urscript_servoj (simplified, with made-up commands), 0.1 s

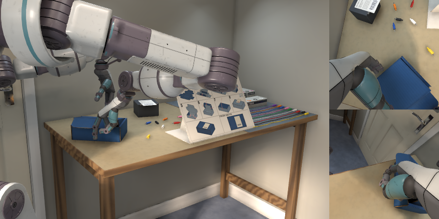R joints 70 61 -83 121 75 -51 -28, 491 -166 59, 5 -13 -99, 12 99 -13, 0, tips 45 96 117, 40 136 149, 8 50 79. L joints 73 17 -63 83 61 -104 56, 657 -46 139, -64 0 -77, -77 0 64, 119, tips 22 14 152, 30 -129 154, 6 -131 155. Torso joints 540. Base. Camera -807 -721 557, 93 24 -26, 25 -97 1
right: servoj([1.2291, 1.0685, -1.4540, 2.1077, 1.3110, -0.8815, -0.4922])
right: rq_move(255)
right: set_thumb([0.045, 0.096, 0.117])
right: set_index([0.040, 0.136, 0.149])
right: set_middle([0.008, 0.050, 0.079])
left: servoj([1.2773, 0.2925, -1.0943, 1.4490, 1.0668, -1.8068, 0.9803])
left: rq_move(0)
left: set_thumb([0.022, 0.014, 0.152])
left: set_index([0.030, -0.129, 0.154])
left: set_middle([0.006, -0.131, 0.155])
set_torso([0.540])
set_base([0.000, 0.000, 0.0000])

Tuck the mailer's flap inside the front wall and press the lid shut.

right: servoj([1.2359, 1.0680, -1.4502, 2.1054, 1.3371, -0.8937, -0.5033])
right: set_thumb([0.045, 0.096, 0.118])
right: set_middle([0.008, 0.050, 0.080])
left: servoj([1.2808, 0.2814, -1.0930, 1.4126, 1.0792, -1.8141, 0.9661])
left: rq_move(21)
left: set_thumb([0.022, 0.005, 0.154])
left: set_index([0.030, -0.123, 0.155])
left: set_middle([0.006, -0.126, 0.155])
set_base([0.000, 0.000, -0.0001])
